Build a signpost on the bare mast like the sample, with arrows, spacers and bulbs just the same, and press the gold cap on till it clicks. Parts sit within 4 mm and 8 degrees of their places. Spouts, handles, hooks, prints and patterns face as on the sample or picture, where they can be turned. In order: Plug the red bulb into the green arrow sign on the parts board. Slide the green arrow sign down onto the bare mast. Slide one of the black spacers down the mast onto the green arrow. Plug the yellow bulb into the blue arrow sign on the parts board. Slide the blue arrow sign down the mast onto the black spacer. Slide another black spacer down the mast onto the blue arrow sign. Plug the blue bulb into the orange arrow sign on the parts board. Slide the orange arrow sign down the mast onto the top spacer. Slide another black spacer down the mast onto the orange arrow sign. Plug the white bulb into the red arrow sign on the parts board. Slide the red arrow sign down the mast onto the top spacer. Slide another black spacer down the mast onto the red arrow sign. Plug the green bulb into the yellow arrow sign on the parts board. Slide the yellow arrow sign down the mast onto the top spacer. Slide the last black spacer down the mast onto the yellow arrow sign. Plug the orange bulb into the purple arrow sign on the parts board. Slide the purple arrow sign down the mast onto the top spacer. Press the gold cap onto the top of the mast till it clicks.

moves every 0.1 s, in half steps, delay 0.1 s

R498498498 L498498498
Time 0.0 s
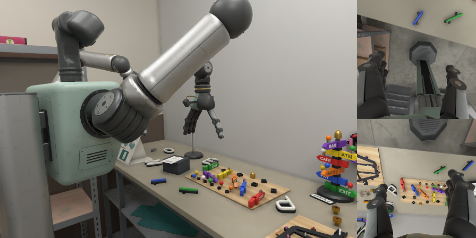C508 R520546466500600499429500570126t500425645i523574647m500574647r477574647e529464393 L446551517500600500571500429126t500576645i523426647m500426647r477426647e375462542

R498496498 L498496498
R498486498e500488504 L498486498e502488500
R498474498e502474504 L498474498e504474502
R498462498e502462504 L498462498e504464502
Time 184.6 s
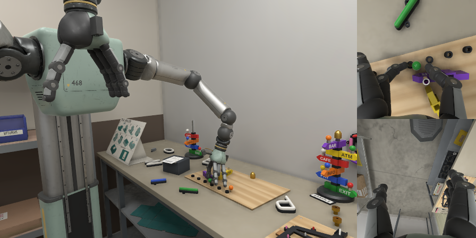C508 R452504369499600500563501577126t500425645i523574647m500574647r477574647e379422353 L533616525466594491474500596036t500528645i523398630m500474647r477397629e515494564

hold
hold
Lt500498500m500503500
Lt500495500m500506500
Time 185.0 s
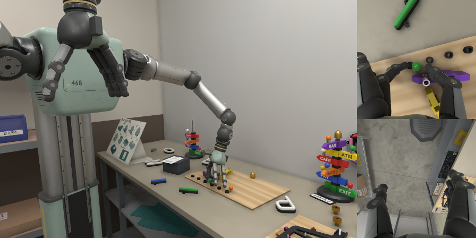C508 R452504369499600500563500577126t500425645i523574647m500574647r477574647e379422353 L532616525466594491474500596036t500528645i523398630m500474647r477397629e515494563

hold
Lt500495500m500506500
Lt500495500m500506500
Lt500495500m500506500
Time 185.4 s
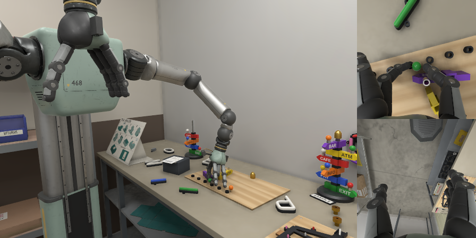C508 R452504369499600500563501577126t500425645i523574647m500574647r477574647e379422353 L533616525466594491474500596025t500523645i523398630m500480647r477397629e515494563

Lt500495500m500506500
Lt500495500m500506499
Lt500494498m500511496r500501501
Lt500482491i500502502m500529484r500505504
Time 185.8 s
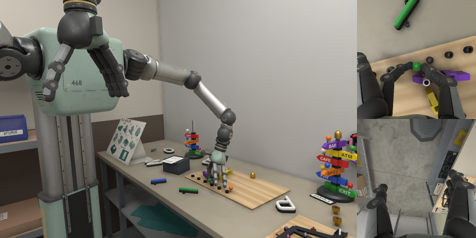C508 R452504369499600500563501577126t500425645i523574647m500574647r477574647e379422353 L533616525466594491474500596017t500519645i523398630m500484647r477397629e515494563

Lt500471484i500505504m500543470r500506505
Lt500468481i500508506m500546465r500506505
L498496500i500507505m500546466r500506505
L498482500500500498500i500507505r500506505
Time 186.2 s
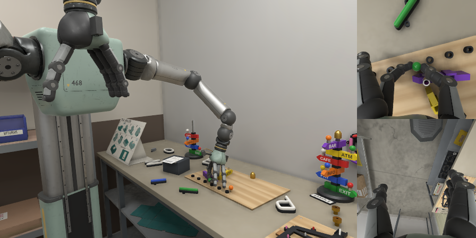C508 R452504369499600500563501577126t500425645i523574647m500574647r477574647e379422353 L533616525466594491474500596013t500516644i523405635m500486646r477403634e515494563

L498466500t500470483i500507504r500507505
L498450502500498498500i500507504r500507504
L500438510i500507504r500504503
L509440528498494500500i500507504r500505503
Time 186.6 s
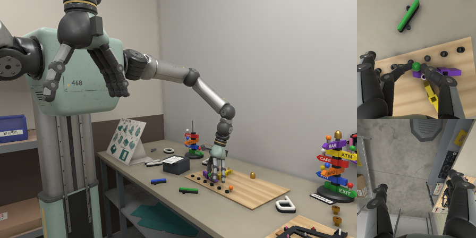C508 R452504369499600500563501577126t500425645i523574647m500574647r477574647e379422353 L533608525468594491473500596013t500516643i523413640m500486646r477412640e514490567

L515446546498488500500i500507504r500505503
L528450563498482498500i500507503r500502501
L536458571500478498500r500502501
L544476571500472500500
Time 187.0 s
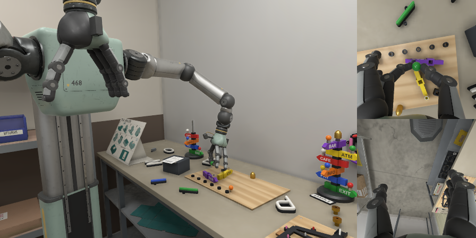C508 R452504369499600500563500577126t500425645i523574647m500574647r477574647e379422353 L538597537470594486463502593013t500516643i523421644m500486646r477415642e509483574

L550496563498470500500
L564516558500468498500m500547465r500502501
L576532554500466498500
L573536546500472498500e543546447
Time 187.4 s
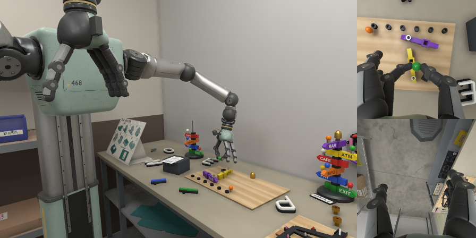C508 R452504369499600500563500577126t500425645i523574647m500574647r477574647e379422353 L552598550474594479442502582013t500516643i523423645m500486646r477417643e509483573

L561530538500480498500e542546441
L543518525500486498500r500502501e533538449
L522510517
L510502510500496498500
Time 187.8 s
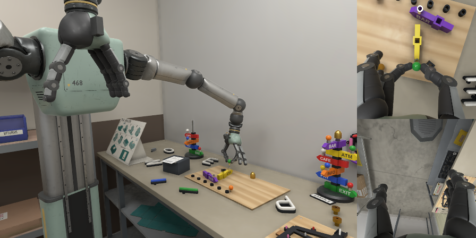C508 R452504369499600500563501577126t500425645i523574647m500574647r477574647e379422353 L564604557477594475431503573013t500516643i523423645m500486646r477418644e517493562

L504500504
L500500502
L500500500500500498500
hold
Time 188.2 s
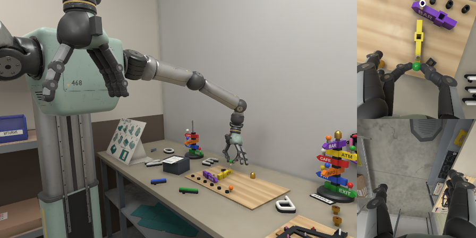C508 R451504369499600500563500577126t500425645i523574647m500574647r477574647e379422353 L566605558478594474430504572013t500516643i523423645m500486646r477419644e518495559

L496498500
hold
hold
hold
L496496500498500500500
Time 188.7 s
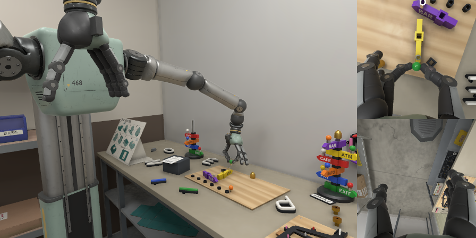C508 R452504369499600500563501577126t500425645i523574647m500574647r477574647e379422353 L566605559479594474430504572013t500516643i523423645m500486646r477419644e518495559

L496498498
L490500494
L484500490
L482500491
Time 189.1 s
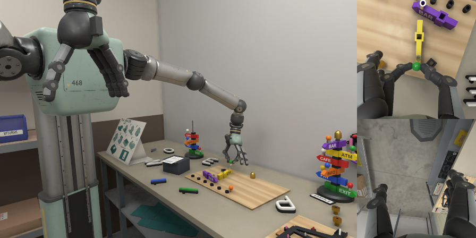C508 R452504369499600500563501577126t500425645i523574647m500574647r477574647e379422353 L565605558478594473430504572013t500516643i523423645m500486646r477419644e518495560

L482502491
L484504492
L490506494
L494512498
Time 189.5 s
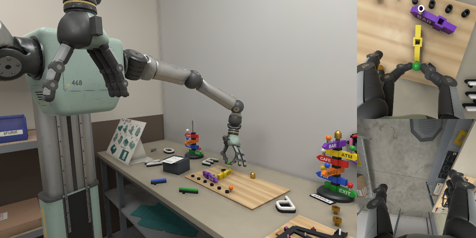C508 R452504369499600500563500577126t500425645i523574647m500574647r477574647e379422353 L562606556479594473430504572013t500516643i523423645m500486646r477419644e516493564

L498514498500500498500
L498508500
hold
L496500500
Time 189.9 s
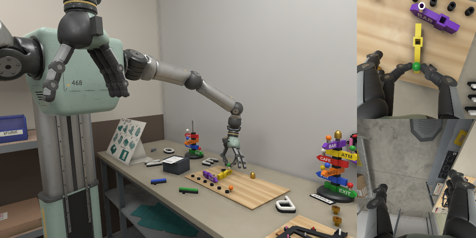C508 R452504369499600500563500577126t500425645i523574647m500574647r477574647e379422353 L562609556479594473430505571013t500516643i523423645m500486646r477419644e515494563

hold
hold
L496506500
L498512500
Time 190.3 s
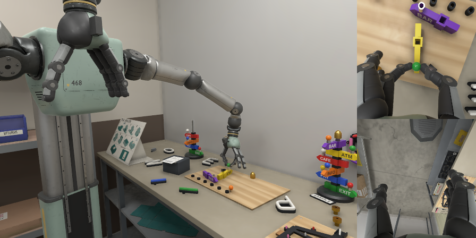C508 R452504369499600500563500577126t500425645i523574647m500574647r477574647e379422353 L562609556479594473430505571013t500516643i523423645m500486646r477419644e515494563

L498512500
L498510500
hold
hold
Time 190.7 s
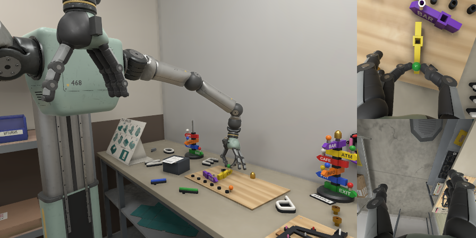C508 R451504369499600500563500577126t500425645i523574647m500574647r477574647e379421353 L562610556480594473430505571013t500516643i523423645m500485646r477419644e516496562

hold
L496502500t500477489m500538476
L496498500t500492497m500515494
Lt500501500m500501500
